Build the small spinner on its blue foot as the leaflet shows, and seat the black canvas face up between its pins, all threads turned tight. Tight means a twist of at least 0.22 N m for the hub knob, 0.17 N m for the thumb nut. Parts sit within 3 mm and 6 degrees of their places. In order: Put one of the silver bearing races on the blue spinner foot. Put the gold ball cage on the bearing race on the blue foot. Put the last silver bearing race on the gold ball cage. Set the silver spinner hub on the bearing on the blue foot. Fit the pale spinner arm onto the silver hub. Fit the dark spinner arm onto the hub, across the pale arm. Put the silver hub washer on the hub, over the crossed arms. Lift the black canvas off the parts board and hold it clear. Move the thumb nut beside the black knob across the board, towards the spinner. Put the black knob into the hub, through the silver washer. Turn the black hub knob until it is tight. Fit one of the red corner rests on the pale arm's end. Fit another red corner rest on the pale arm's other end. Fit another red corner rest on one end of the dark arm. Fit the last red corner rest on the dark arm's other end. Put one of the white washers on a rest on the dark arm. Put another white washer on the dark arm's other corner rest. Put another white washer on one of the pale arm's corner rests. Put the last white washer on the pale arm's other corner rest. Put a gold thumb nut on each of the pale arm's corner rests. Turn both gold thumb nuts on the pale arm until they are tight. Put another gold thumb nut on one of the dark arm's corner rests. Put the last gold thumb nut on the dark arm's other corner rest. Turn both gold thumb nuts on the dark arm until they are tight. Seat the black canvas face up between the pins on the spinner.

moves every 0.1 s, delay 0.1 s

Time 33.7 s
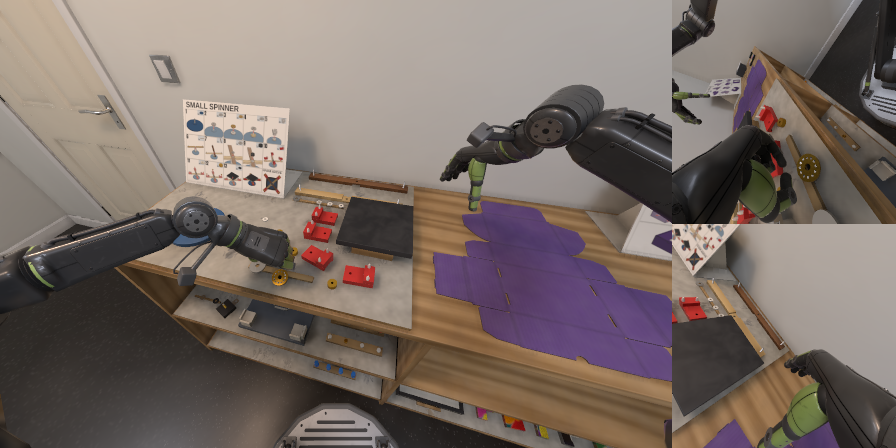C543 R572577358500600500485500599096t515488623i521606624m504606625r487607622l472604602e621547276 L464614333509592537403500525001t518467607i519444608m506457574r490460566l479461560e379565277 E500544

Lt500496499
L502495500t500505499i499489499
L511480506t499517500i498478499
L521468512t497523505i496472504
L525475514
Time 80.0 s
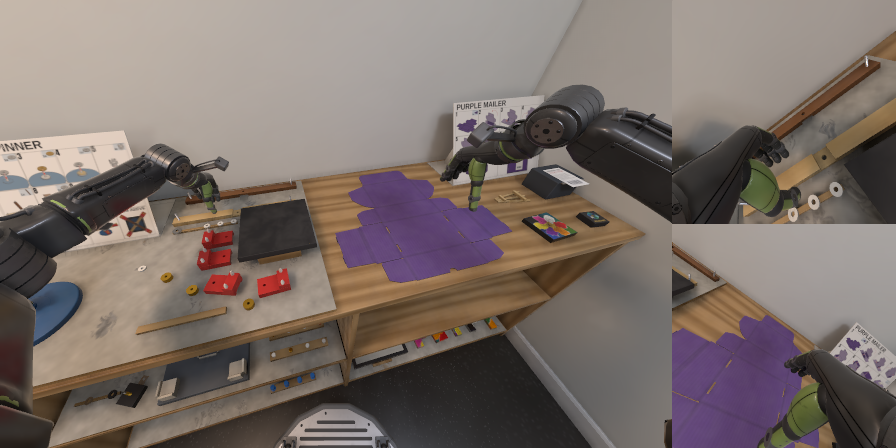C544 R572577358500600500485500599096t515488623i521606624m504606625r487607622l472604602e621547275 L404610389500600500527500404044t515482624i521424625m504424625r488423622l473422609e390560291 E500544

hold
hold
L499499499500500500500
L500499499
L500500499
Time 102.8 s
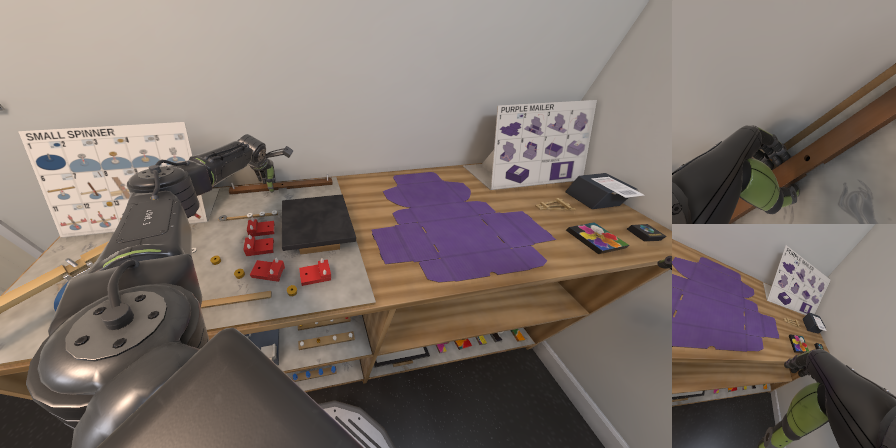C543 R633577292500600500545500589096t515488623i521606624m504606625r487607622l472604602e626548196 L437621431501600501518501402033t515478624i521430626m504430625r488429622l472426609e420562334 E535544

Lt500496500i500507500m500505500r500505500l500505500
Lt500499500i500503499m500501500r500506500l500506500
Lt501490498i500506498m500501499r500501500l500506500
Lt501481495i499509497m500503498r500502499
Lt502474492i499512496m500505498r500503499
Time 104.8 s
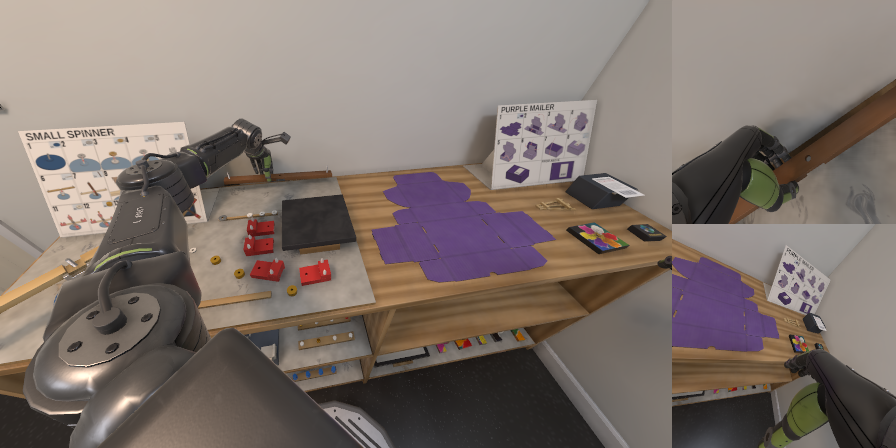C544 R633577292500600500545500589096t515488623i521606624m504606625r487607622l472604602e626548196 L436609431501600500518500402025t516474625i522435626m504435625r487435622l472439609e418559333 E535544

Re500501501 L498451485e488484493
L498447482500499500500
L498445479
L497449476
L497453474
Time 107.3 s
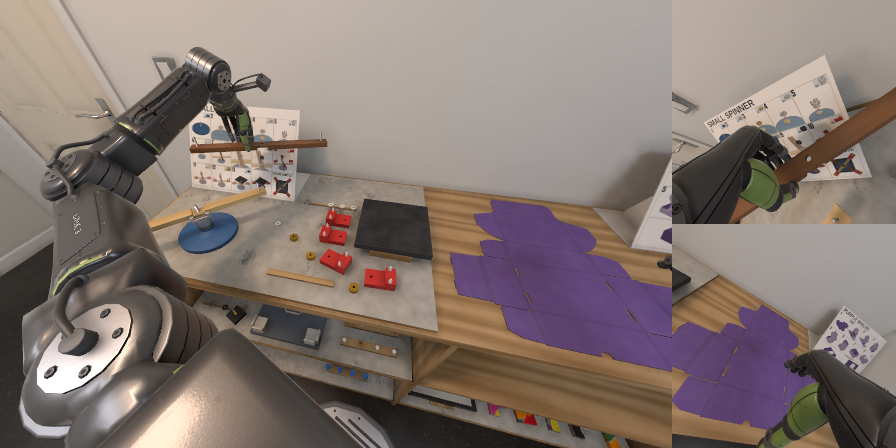C543 R633577292500600500545500589096t515488623i521606624m504606625r487607622l472604602e626548197 L433571411501600500519500402025t516474625i522435626m505435625r488435622l472439609e404550323 E535544

B500500571
B500500567
B500500559
B500500551
L501498499 B500500542
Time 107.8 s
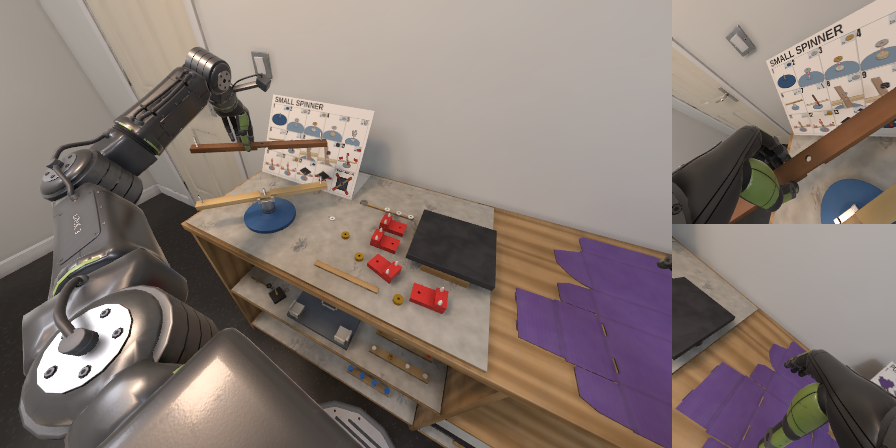C543 R633577292500600500545500589096t515488623i521606624m504606625r487607622l472604602e626548196 L433571411501600500519500402025t516474625i522435626m505435625r488435622l472439609e405550323 E535544

B500500532
B501500521
B501499509
hold
hold
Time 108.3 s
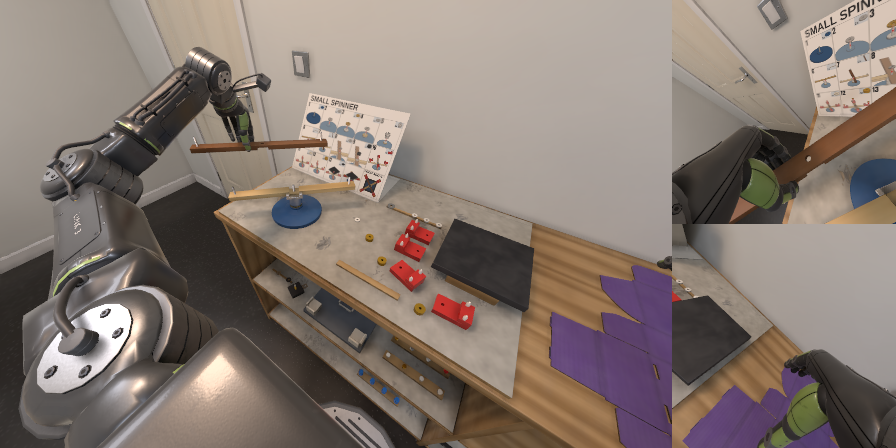C544 R634577292500600500545500589096t515488623i521606624m504606625r487607622l472604602e626548196 L434571411501600500519500402025t516474625i522435626m505435625r488435622l472439609e405550323 E535544

hold
hold
hold
hold
hold
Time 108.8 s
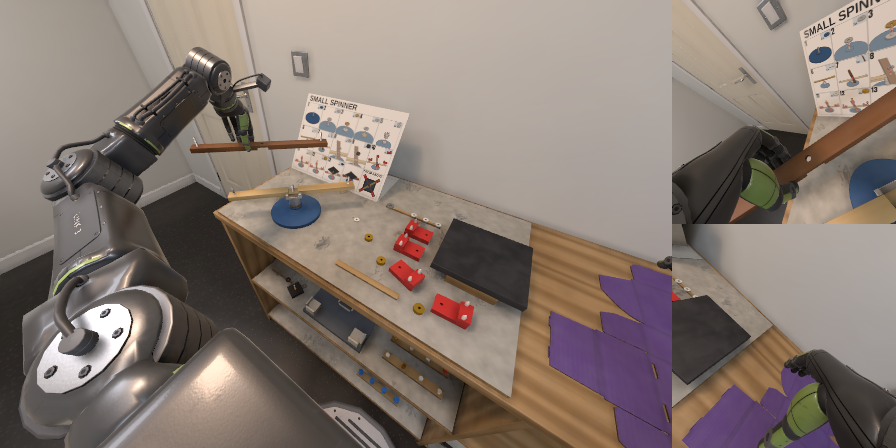C543 R633577292500600500545500589096t515488623i521606624m504606625r487607622l472604602e626548196 L433571411501600500519500402025t516474625i522435626m505435625r488435622l472439609e405550323 E535544

L508498497500507500500
L515498496500514500500
L519498496500519499500
L520499496500522499500
L519500496500524499500
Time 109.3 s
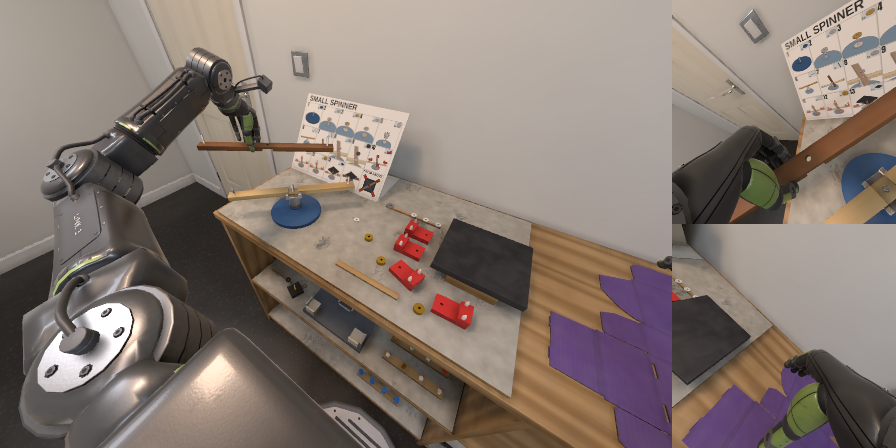C543 R633577292500600500545500589096t515488623i521606624m504606625r487607622l472604602e626548196 L439571410501600500501500400025t516474625i522435626m505435625r488435622l472439609e405551323 E535544

L517501496500524499500
L516502496500524499500
L516503496500524500500
L516504496500525500500
L515504496500525499500t500477492r500505498
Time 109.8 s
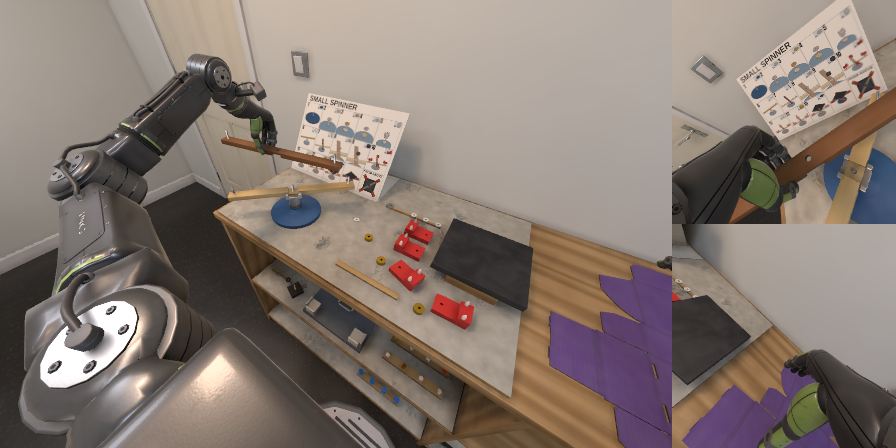C543 R633577292500600500545500589096t515488623i521606624m504606625r487607622l472604602e626548196 L448573409501600499457499410025t516474625i522435626m505435625r488435622l472439609e406551325 E535544

L513506496500524499500
L513507497500524500500
L513508497500524500500
L512509497500524500500
L511511497500524500500e517499510
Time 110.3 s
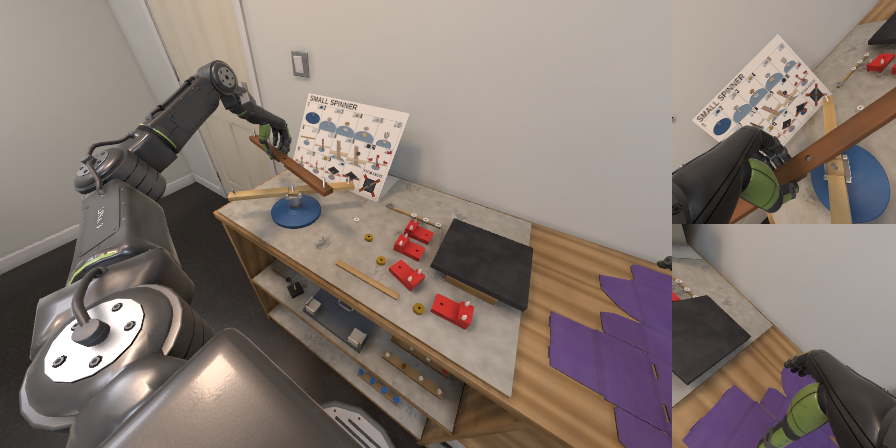C543 R633577292500600500545500589096t515488623i521606624m504606625r487607622l472604602e626548196 L456577408501600498421500439025t516474624i522435626m505435625r488435622l472439609e411552329 E535544

L511513496500524500500
L510514497500523500500
L510517497499521500500
L508517497499515500500
L506515497500509500500
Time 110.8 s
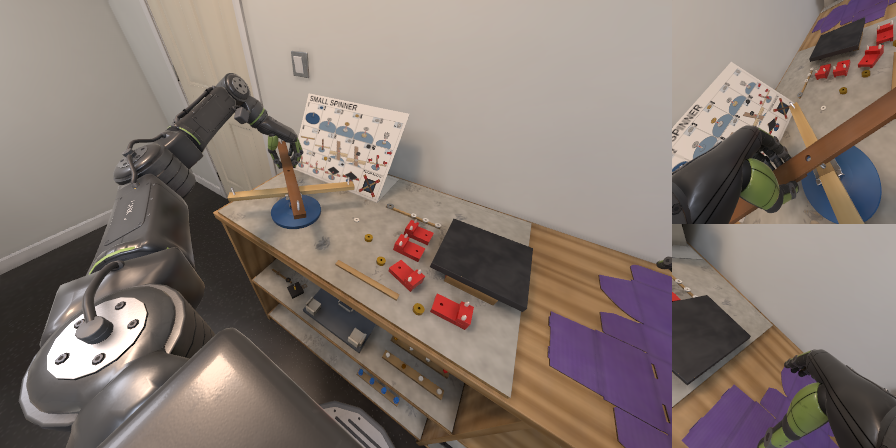C544 R633578292500600500545500589096t515488623i521606624m504606625r487607622l472604602e626549196 L462586407500600498402500478025t516474624i522435626m505435625r488435622l472439609e422553335 E535544

L503508498
hold
L500498498
hold
L500499499
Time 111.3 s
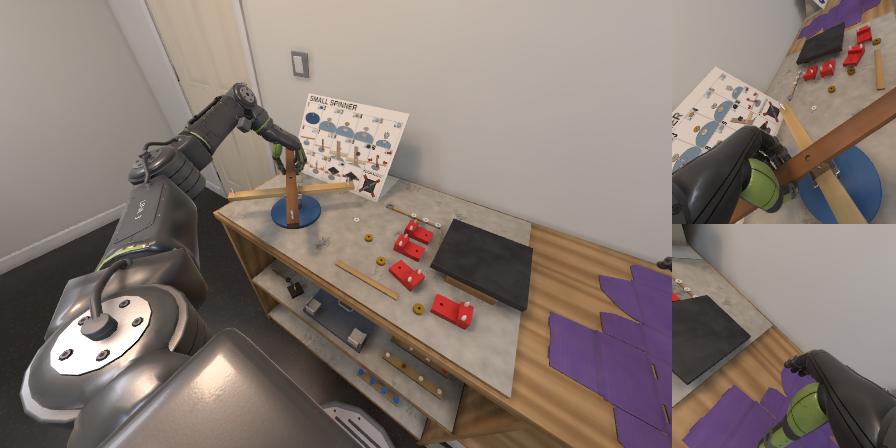C544 R633578292500600500545500589096t515488623i521606624m504606625r487607622l472604602e626549196 L463591406500600498401500486025t516474624i522435626m505435625r488435622l472439609e424555336 E535544

L500504499498500499500
L500508498497501499500
L501508498498501499500
L501506499
L500505499
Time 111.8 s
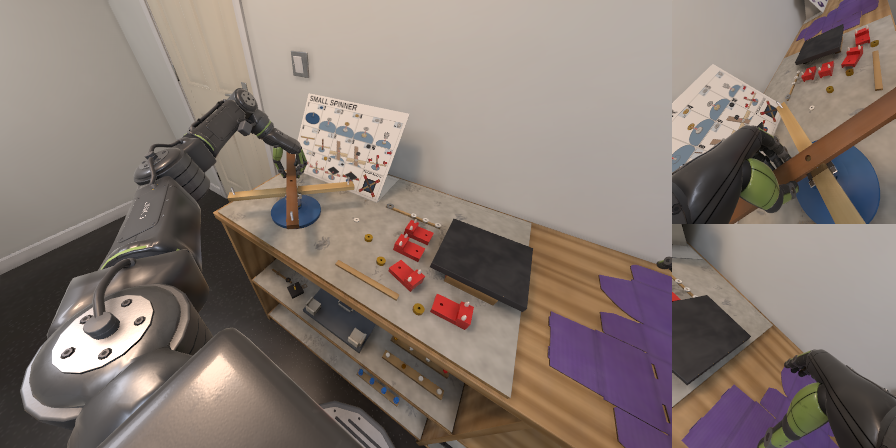C544 R633578292500600500545500589096t515488623i521606624m504606625r487607622l472604602e626549196 L463594406501600495401501487025t516474624i522435626m505435625r488435622l472439609e425556337 E535544

L500504498
L500504498
L500505498
L500505498
L500505499
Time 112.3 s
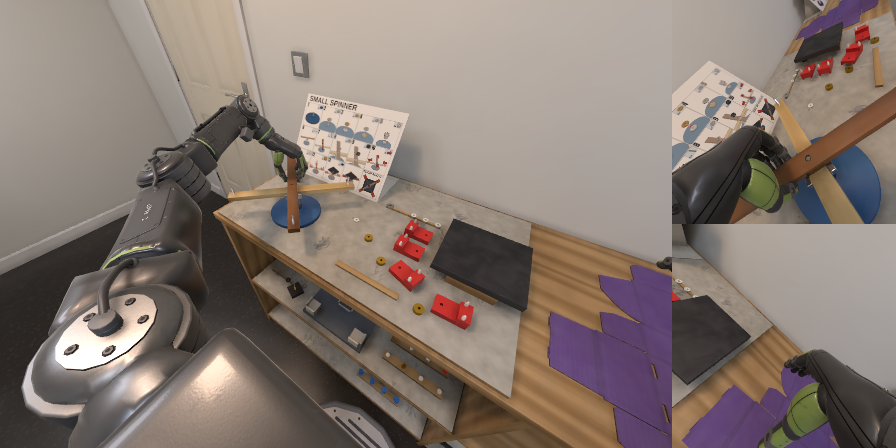C544 R633578292500600500545500589096t515488623i521606624m504606625r487607622l472604602e626549196 L463598406502600495401501487025t516474624i522435626m505435625r488435622l472439609e425558337 E535544

L500504499
L500504498
L500503498
L500501498
hold
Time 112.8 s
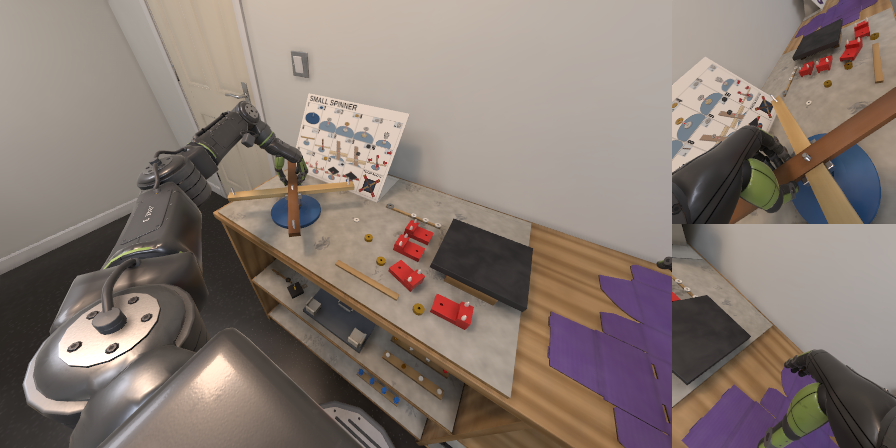C544 R633578292500600500545500589096t515488623i521606624m504606625r487607622l472604602e626549196 L463601406501600495401501487025t516474624i522435626m505435625r488435622l472439609e425559336 E535544

hold
L500498499
Lt499477493i498514495
Lt499488497i499507498m500503499r500502499
Lt501500500i501500500m500501500r500500501
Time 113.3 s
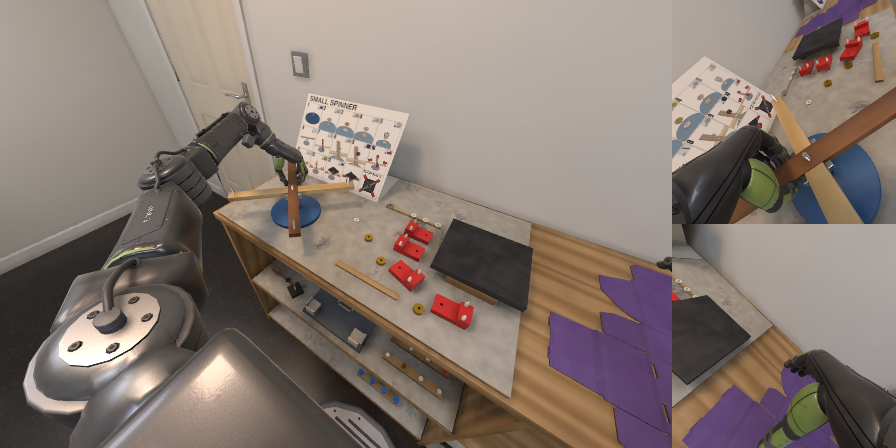C544 R633578292500600500545500589096t515488623i521606624m504606625r487607622l472604602e626549196 L463601406501600495401501487025t515474624i521435626m505435625r488435621l472439609e425559337 E535544

Lt500502500i501498500m500498500r500498500l500498500
Lt500504500i501496500m500495500r500496500l500495500
Lt500509500i500488500m500489500r500488499l499486500
Lt499508500r500490500l500488501
Lt499504500i499494499l501488500
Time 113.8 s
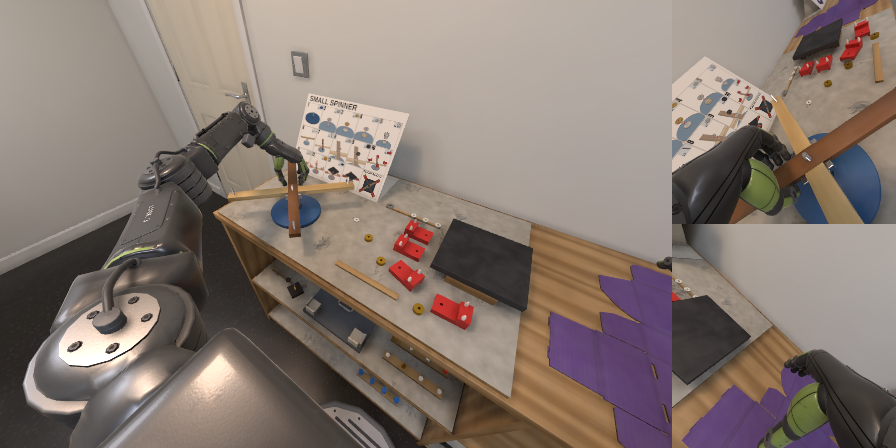C543 R633578292500600500545500589096t515488623i521606624m504606625r487607622l472604602e626549196 L463601406502600495401501487041t516482624i522426626m504427626r487427621l472430609e425559337 E535544

Lt499500500m500499500
hold
Lt500499500
L500498498
L500496498
L500490499
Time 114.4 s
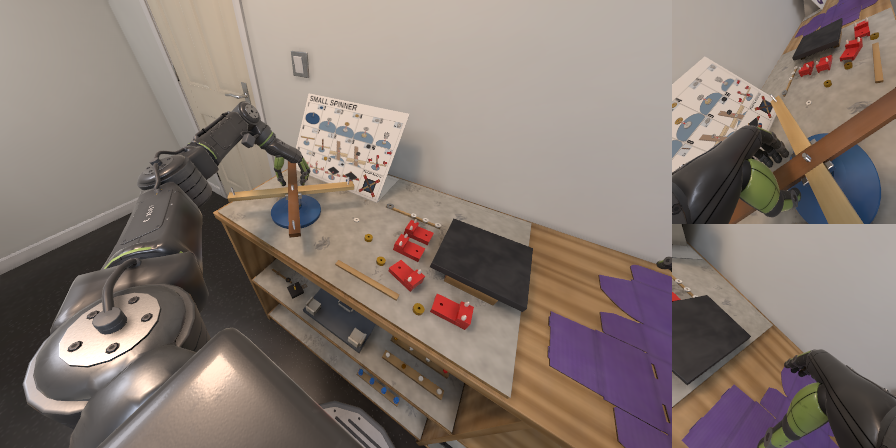C544 R633578292500600500545500589096t515488623i521606624m504606625r487607622l472604602e626549196 L463601406501600495401501487045t515483624i521423625m504424626r487424622l473421609e425559337 E535544

L500482499
L500480498
L500486498
L500493498
hold
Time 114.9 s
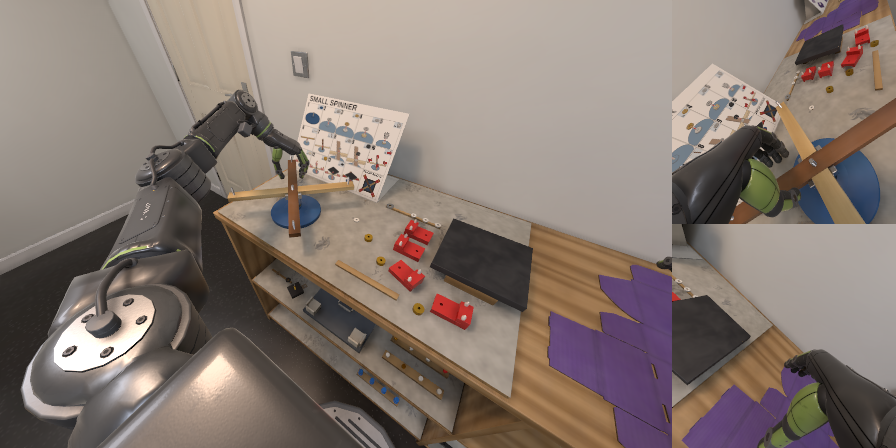C543 R633578292500600500545500589096t515488623i521606624m504606625r487607622l472604602e626549196 L463594406502600495401501487045t515483624i521423625m504424626r487424622l473421609e426557337 E535544

L500498499
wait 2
Li500499501m500501499
Lt500507501i499492502m500510495r500505498l500501500
Lt500517501i497482501m500523480r501522487l502516497
Lt500525499i495479499m501529462r502533467l505534483
Lt500522498i495480497m502520458r502529454l506537461
